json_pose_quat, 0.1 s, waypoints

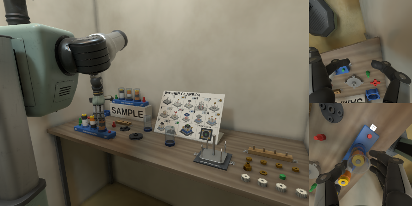R 546 8 950, -2 -2 -100, -95 -30 2, 53, tips 0 -40 145, 23 30 147, 0 31 147, -23 30 146. L 580 404 987, -1 0 -100, 67 74 0, 48, tips 0 34 129, 23 -101 131, 0 -32 131, -23 -100 131. Base. Camera -493 -546 1291, 96 18 -22, 18 -98 -3
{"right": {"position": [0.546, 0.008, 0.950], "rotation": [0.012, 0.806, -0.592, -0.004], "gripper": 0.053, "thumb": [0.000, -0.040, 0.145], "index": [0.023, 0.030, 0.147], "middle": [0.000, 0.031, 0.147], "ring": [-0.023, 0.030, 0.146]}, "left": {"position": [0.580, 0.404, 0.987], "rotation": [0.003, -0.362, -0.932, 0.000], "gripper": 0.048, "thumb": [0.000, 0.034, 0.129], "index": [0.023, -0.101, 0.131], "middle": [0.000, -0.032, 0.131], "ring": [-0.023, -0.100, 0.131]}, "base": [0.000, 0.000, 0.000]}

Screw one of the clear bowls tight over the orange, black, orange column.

{"right": {"position": [0.546, 0.008, 0.948], "rotation": [0.013, 0.739, -0.673, -0.005], "gripper": 0.033, "thumb": [0.000, 0.001, 0.129], "index": [0.023, 0.015, 0.142], "middle": [0.000, 0.015, 0.142], "ring": [-0.023, 0.015, 0.141]}, "left": {"position": [0.580, 0.403, 0.987], "rotation": [0.004, -0.367, -0.930, 0.000], "thumb": [0.000, 0.035, 0.130], "index": [0.023, -0.103, 0.129], "ring": [-0.023, -0.103, 0.129]}}
